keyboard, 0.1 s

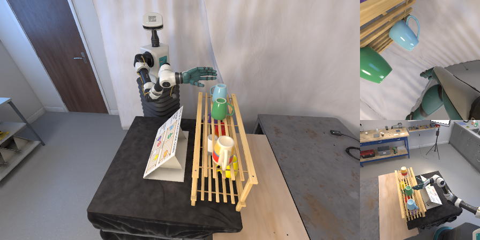R 139 373 773, 79 -10 -61, 61 0 79, 96, tips 15 -15 121, 21 104 125, 4 109 124, -13 110 120, -28 106 101. Base. Camera 856, -1 63 78, 100 2 0

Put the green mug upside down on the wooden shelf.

esc
